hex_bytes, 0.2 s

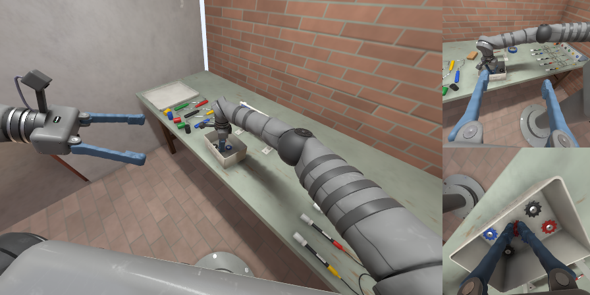R 2 590 528, -1 100 1, -12 -1 99, 7. L -202 255 266, 83 46 31, 32 7 -95, 124. Camera 625, 0 74 67, 100 0 0

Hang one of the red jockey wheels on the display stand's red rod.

7FE8207CC800800800F7A800800800800800800000
